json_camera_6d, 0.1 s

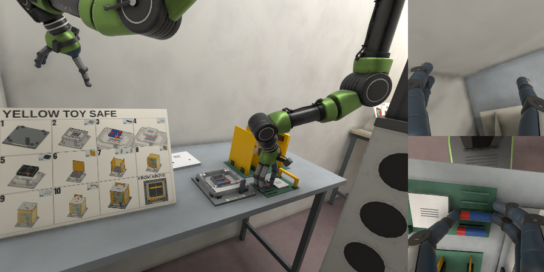R 230 180 765, -5 97 24, -76 12 -63, 48, tips 0 -33 147, 12 34 147, -12 30 148. L -459 -209 681, -44 57 70, 89 39 25, 126, tips 0 75 145, 12 -74 147, -12 -74 147. Base. Camera 410, 11 -94 -32
{"right": {"position": [0.230, 0.180, 0.765], "rotation": [0.643, 0.215, -0.735, -0.764, 0.118, -0.635], "gripper": 0.048, "thumb": [0.000, -0.033, 0.147], "index": [0.012, 0.034, 0.147], "middle": [-0.012, 0.030, 0.148]}, "left": {"position": [-0.459, -0.209, 0.681], "rotation": [0.127, -0.727, 0.675, 0.889, 0.385, 0.248], "gripper": 0.126, "thumb": [0.000, 0.075, 0.145], "index": [0.012, -0.074, 0.147], "middle": [-0.012, -0.074, 0.147]}, "base": [0.000, 0.000, 0.000]}

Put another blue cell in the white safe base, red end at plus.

{"right": {"position": [0.229, 0.182, 0.765], "rotation": [0.644, 0.214, -0.735, -0.763, 0.111, -0.637], "gripper": 0.034, "thumb": [0.000, -0.028, 0.147], "index": [0.012, 0.034, 0.147], "middle": [-0.012, 0.022, 0.147]}, "left": {"position": [-0.459, -0.209, 0.681], "rotation": [0.126, -0.727, 0.675, 0.890, 0.384, 0.247], "gripper": 0.126, "thumb": [0.000, 0.075, 0.145], "index": [0.012, -0.074, 0.147], "middle": [-0.012, -0.074, 0.147]}, "base": [0.000, 0.000, 0.000]}
